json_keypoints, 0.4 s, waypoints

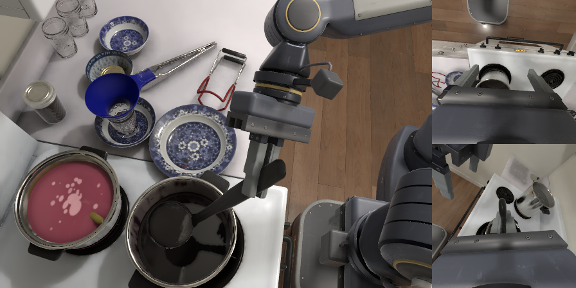R 516 141 1245, 5 85 -52, 81 27 52, 7. L 392 214 1209, 0 0 -100, 0 100 0, 110. Camera 545 300 1678, 7 -44 -89, -98 -19 1
{"right": {"points": [510.1, 38.3, 1307.1, 504.6, 136.9, 1237.7, 526.8, 144.5, 1252.1]}, "left": {"points": [391.8, 214.2, 1328.8, 391.6, 279.1, 1208.7, 391.5, 149.1, 1208.8]}}

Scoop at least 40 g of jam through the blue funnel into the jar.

{"right": {"points": [519.5, 24.3, 1316.6, 522.0, 124.1, 1249.3, 538.4, 128.8, 1259.8]}, "left": {"points": [391.8, 214.3, 1328.7, 391.7, 279.2, 1208.7, 391.7, 149.2, 1208.7]}}
